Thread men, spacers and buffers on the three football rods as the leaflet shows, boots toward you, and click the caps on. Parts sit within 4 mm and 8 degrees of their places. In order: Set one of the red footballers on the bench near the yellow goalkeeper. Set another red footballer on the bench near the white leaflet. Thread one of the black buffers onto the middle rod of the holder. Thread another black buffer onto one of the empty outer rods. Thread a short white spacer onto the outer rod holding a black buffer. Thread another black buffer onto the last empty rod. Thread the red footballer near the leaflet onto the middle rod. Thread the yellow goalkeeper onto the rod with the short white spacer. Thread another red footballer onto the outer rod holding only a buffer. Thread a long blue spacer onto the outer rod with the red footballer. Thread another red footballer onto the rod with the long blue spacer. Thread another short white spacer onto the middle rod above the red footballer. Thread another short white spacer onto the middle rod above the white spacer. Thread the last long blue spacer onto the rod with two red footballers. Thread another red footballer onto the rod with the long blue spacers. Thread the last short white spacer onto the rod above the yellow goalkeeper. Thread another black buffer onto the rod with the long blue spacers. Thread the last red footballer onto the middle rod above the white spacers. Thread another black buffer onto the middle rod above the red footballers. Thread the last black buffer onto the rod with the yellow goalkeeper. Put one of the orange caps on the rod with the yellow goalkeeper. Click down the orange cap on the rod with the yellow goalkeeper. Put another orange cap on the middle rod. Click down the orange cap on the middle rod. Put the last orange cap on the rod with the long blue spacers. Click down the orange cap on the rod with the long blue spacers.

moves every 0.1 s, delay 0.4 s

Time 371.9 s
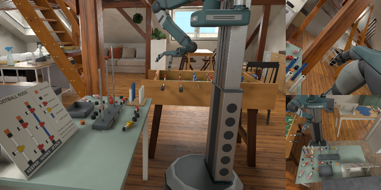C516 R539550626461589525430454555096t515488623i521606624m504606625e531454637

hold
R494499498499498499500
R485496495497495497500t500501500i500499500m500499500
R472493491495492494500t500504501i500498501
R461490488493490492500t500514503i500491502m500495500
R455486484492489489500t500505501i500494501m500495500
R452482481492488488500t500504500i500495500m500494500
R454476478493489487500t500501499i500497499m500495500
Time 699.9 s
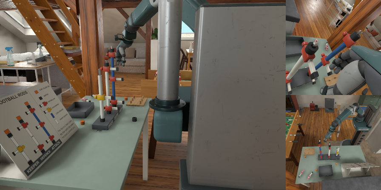C516 R475542555498600499457500590044t515518624i522576625m504576626e530460457

R513554488
R511555486
R510554486
R508552487500499499500
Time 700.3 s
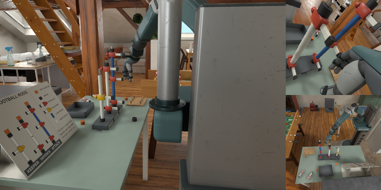C516 R483565551498600500459500591044t515518624i522576625m504576626e531464461

R507548488
R505537490
R504527493501499500500
R502514496
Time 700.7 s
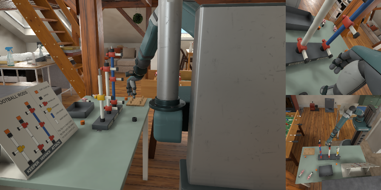C516 R487587545499600500459500591044t515518624i522576625m504576626e529473466

R501505499500500500500
hold
hold
R500508499
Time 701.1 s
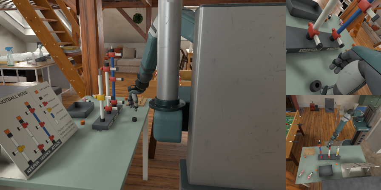C516 R489602542500600500457500590044t515518624i522576625m504576626e528480468

R501518499
R501526500
R500527500t500505500i499495500m500494500
R500523500
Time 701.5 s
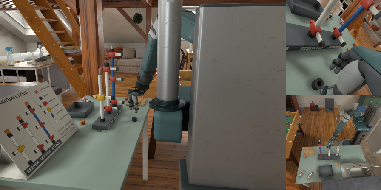C516 R489603541500600500458500591044t515518624i522576625m504576626e528481469

R500516500t500505500
R500508500t500504500i500495500m500494500
Rt500504500i500495500m500494500
R500500500t500504500m500494500
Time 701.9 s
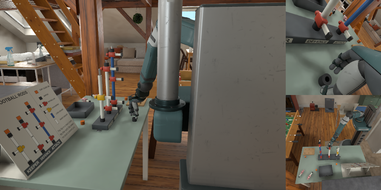C516 R489614541500600500458500591037t515521624i521573625m504572626e527489471

Rt500504500i500495500m500494500
Rt500504500i500495500m500494500
Rt500504500i500495500m500494500
Rt500499500i500495500m500500499
